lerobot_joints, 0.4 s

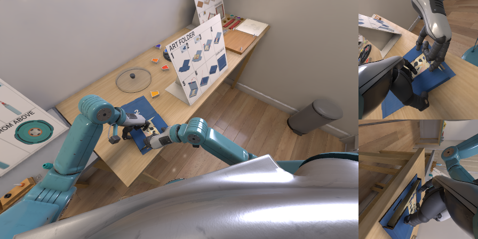R joints 10 17 -41 123 33 -56 -82, 379 28 32, 71 26 -65, -35 93 -1, 52, tips 15 1 124, 15 92 125, 6 44 74. L joints 33 20 -36 114 40 -99 -13, 403 101 33, -12 25 -96, -44 86 28, 38, tips 15 -11 113, 15 -83 115, 6 -44 75. Torso joints 287. Base. Camera 140 -19 526, 49 -14 -86, -27 -96 0
{"right_j1.pos": 10.3, "right_j2.pos": 17.4, "right_j3.pos": -41.5, "right_j4.pos": 122.8, "right_j5.pos": 33.1, "right_j6.pos": -56.3, "right_j7.pos": -82.0, "right_grip.pos": 54, "right_thumb_x.pos": 15.4, "right_thumb_y.pos": 1.4, "right_thumb_z.pos": 124.2, "right_index_x.pos": 15.1, "right_index_y.pos": 92.3, "right_index_z.pos": 125.3, "right_middle_x.pos": 6.1, "right_middle_y.pos": 43.7, "right_middle_z.pos": 74.3, "left_j1.pos": 33.0, "left_j2.pos": 19.9, "left_j3.pos": -36.5, "left_j4.pos": 114.4, "left_j5.pos": 39.8, "left_j6.pos": -99.2, "left_j7.pos": -13.2, "left_grip.pos": 39, "left_thumb_x.pos": 15.1, "left_thumb_y.pos": -10.8, "left_thumb_z.pos": 113.3, "left_index_x.pos": 15.2, "left_index_y.pos": -83.0, "left_index_z.pos": 114.6, "left_middle_x.pos": 6.1, "left_middle_y.pos": -43.7, "left_middle_z.pos": 74.9, "t1.pos": 287.3, "forward.pos": 0.0, "left.pos": 0.0, "turn_left.pos": 0.0}

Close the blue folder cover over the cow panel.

{"right_j1.pos": 10.1, "right_j2.pos": 17.4, "right_j3.pos": -41.5, "right_j4.pos": 121.6, "right_j5.pos": 33.4, "right_j6.pos": -55.8, "right_j7.pos": -82.1, "right_grip.pos": 38, "right_thumb_x.pos": 24.4, "right_thumb_y.pos": 7.4, "right_thumb_z.pos": 125.1, "right_index_x.pos": 17.1, "right_index_y.pos": 89.2, "right_index_z.pos": 125.2, "right_middle_x.pos": 6.1, "right_middle_y.pos": 43.7, "right_middle_z.pos": 74.4, "left_j1.pos": 33.6, "left_j2.pos": 19.7, "left_j3.pos": -36.2, "left_j4.pos": 114.8, "left_j5.pos": 40.3, "left_j6.pos": -100.1, "left_j7.pos": -12.8, "left_grip.pos": 39, "left_thumb_x.pos": 15.1, "left_thumb_y.pos": -11.0, "left_thumb_z.pos": 113.3, "left_index_x.pos": 15.2, "left_index_y.pos": -82.5, "left_index_z.pos": 115.0, "left_middle_x.pos": 6.1, "left_middle_y.pos": -44.4, "left_middle_z.pos": 74.4, "t1.pos": 286.9, "forward.pos": -0.1, "left.pos": 0.1, "turn_left.pos": 0.0}
